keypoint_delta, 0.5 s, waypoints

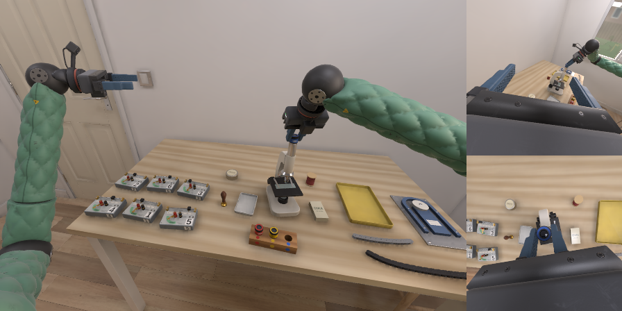R 199 267 562, -3 87 50, 100 0 6, 27. L -319 108 628, 95 7 30, 30 2 -95, 110. Camera 575, 0 52 86, 100 0 0

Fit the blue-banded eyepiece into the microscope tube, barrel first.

R500508500476501499522500502 L500500500
